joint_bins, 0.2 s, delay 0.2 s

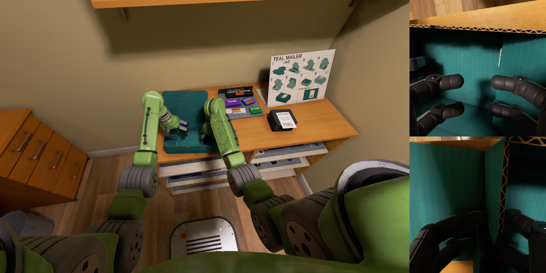R joints -10 11 32 64 134 131 52, 562 -108 772, 6 4 -100, 0 100 4, 0, tips 18 6 134, 18 19 140, -18 6 133, -18 -8 134. L joints -8 14 44 50 69 -135 -31, 570 51 826, -3 -30 -95, 9 95 -30, 29, tips 19 22 130, 18 -23 131, -18 -23 130, -18 22 130. Torso joints 640. Base. Camera 100 -11 1476, 56 -8 -82, -15 -99 0

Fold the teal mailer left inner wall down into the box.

128 129 124 131 128 128 128 0 128 123 133 128 128 128 128 128 128 128 128 128 133 130 154 109 137 103 140 66 128 128 128 128 128 128 128 128 128 128 128 128 130 128 128 128
